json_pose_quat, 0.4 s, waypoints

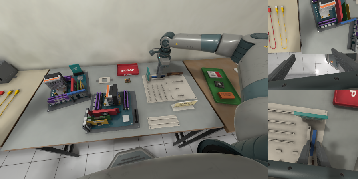R 640 -307 35, 0 1 -100, 99 -12 0, 20. L 426 492 306, 0 0 -100, 3 -100 0, 128. Base. Head -12 52. Camera 128 -14 564, 60 -12 -79, -20 -98 0
{"right": {"position": [0.640, -0.307, 0.035], "rotation": [0.001, -0.748, -0.664, -0.004], "gripper": 0.020}, "left": {"position": [0.426, 0.492, 0.306], "rotation": [0.001, -1.000, -0.013, 0.000], "gripper": 0.128}, "base": [0.000, 0.000, 0.000], "head": [-0.201, 0.902]}

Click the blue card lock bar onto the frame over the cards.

{"right": {"position": [0.639, -0.307, 0.027], "rotation": [0.000, -0.747, -0.665, -0.004], "gripper": 0.000}, "left": {"position": [0.426, 0.492, 0.307]}}
